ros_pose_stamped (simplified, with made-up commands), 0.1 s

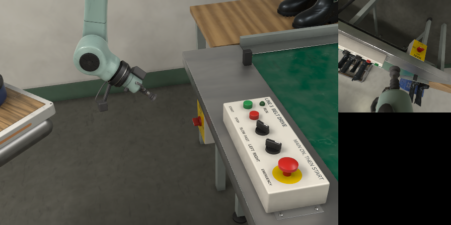R 616 -304 866, 44 -57 -69, 27 82 -50, 40. Camera -72 -905 1436, 64 52 -56, 59 -81 -7
pose: {position: {x: 0.6164, y: -0.3042, z: 0.8661}, orientation: {x: 0.065, y: 0.918, z: -0.290, w: 0.262}}
gripper: {position: 0.0400}

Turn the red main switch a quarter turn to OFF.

pose: {position: {x: 0.6486, y: -0.2937, z: 0.8309}, orientation: {x: 0.066, y: 0.881, z: -0.334, w: 0.328}}
